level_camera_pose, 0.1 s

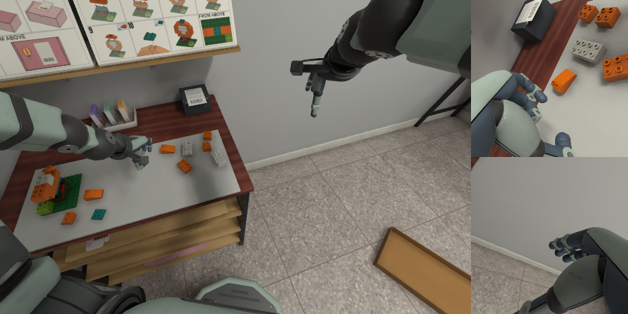R 184 295 401, 0 100 0, 14 0 99, 81, tips 13 -10 103, 18 89 104, 3 90 105, -11 90 102. L -276 499 375, 0 100 -1, -7 -1 -100, 28, tips 13 -11 91, 13 -67 91, 5 -37 62, -8 -34 55. Base. Camera 1399, 0 79 61, 100 0 0
R546574350500600500514500599081t500500500i500500500m500500500r500500500 L431625344500600499493499400028t500500500i500500500m500500500r500500500 B500500500

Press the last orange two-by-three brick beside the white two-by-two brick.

L440629347500600498468499405028i500499500
